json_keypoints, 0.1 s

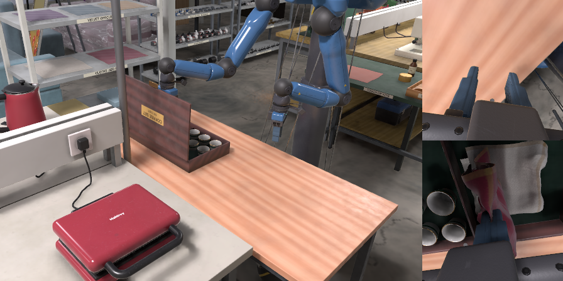R 602 -162 141, 0 1 -100, 35 -94 0, 3. L 241 218 133, 0 0 -100, -71 -71 0, 39. Base. Camera 1146 1463 927, -38 -79 -48, -91 41 3
{"right": {"points": [601.7, -163.1, 261.5, 598.2, -151.6, 141.5, 606.2, -173.0, 141.4]}, "left": {"points": [240.5, 217.1, 252.7, 219.5, 196.6, 132.7, 261.6, 238.5, 132.8]}, "base": [0.0, 0.0, 0.000]}

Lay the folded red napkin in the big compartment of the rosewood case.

{"right": {"points": [609.7, -184.6, 241.2, 605.6, -172.6, 121.2, 614.1, -195.2, 121.1]}, "left": {"points": [240.6, 216.9, 252.7, 219.6, 196.4, 132.7, 261.7, 238.3, 132.8]}}
